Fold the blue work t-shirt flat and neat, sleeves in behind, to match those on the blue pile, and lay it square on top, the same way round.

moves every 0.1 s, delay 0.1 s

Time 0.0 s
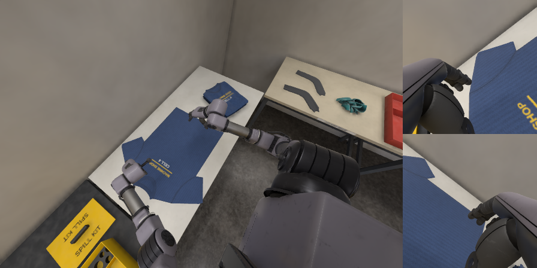C562 R493671361500600500415500553096t515488623i526605624m505606625r484606622l460602603e585636310 L403704300500600500585500447096t515512623i526395624m505394625r484394622l460398603e466633219 E443563

hold
B501497500
B504488500
B508475500
B512463499
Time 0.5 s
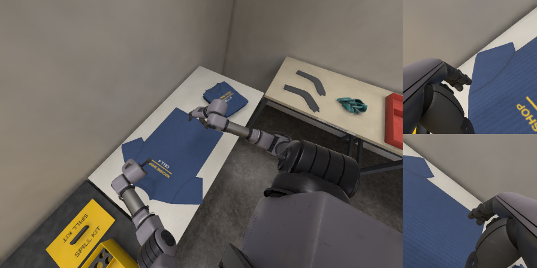C562 R493672360500600500415500553096t515488623i526605624m505606625r484606622l460602603e585636310 L403704299500600500585500447096t515512623i526395624m505394625r484394622l460398603e466633219 E443563

B515453499
B517445499
B519439500
B520437499
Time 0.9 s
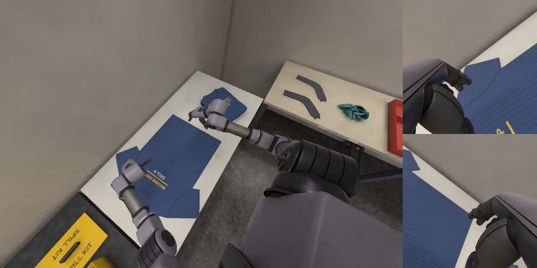C562 R493671361500600500415500553096t515488623i526605624m505606625r484606622l460602603e585636310 L403704300500600500585500447096t515512623i526395624m505394625r484394622l460398603e466633219 E443563

B520436499
B519440499
B517447499
B515453500
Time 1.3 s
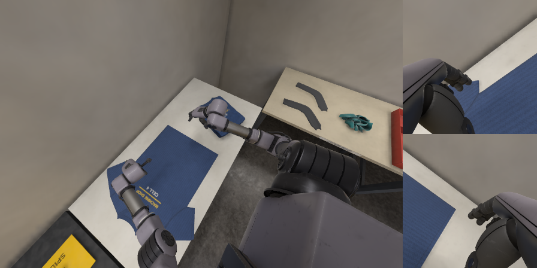C562 R493671361500600500415500553096t515488623i526605624m505606625r484606622l460602603e584636307 L403704300500600500585500447096t515512623i526395624m505394625r484394622l460398603e466633216 E443563

B512463500
B508475500
B503488499
hold
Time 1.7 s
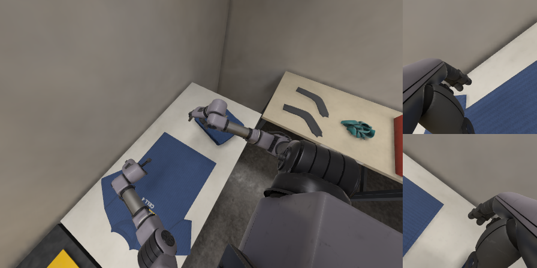C562 R493671361500600500415500553096t515488623i526605624m505606625r484606622l460602603e585636309 L403704300500600500585500447096t515512623i526395624m505394625r484394622l460398603e466633219 E443562

hold
hold
hold
hold
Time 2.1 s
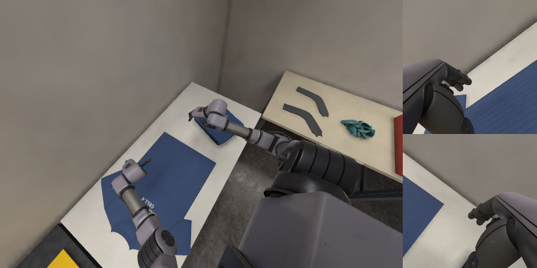C562 R493671361500600500415500553096t515488623i526605624m505606625r484606622l460602603e585636310 L403704300500600500585500447096t515512623i526395624m505394625r484394622l460398603e466633219 E443563

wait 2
L499500500
L495500499501499502500
L489499496501497505500
L483498494502495507500
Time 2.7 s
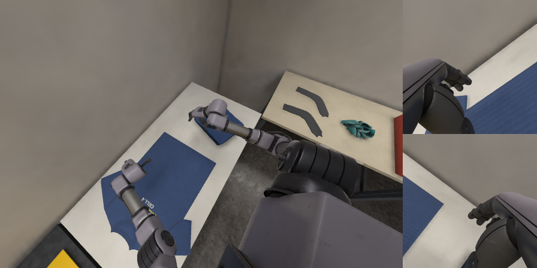C562 R493671361500600500415500553096t515488623i526605624m505606625r484606622l460602603e585636310 L401704299498600501585502448096t515512623i526395624m505394625r484394622l460398603e466633219 E443563

L476496492503493510500
L469493491505492513500
L466490489507492515500
L462487488508493517500
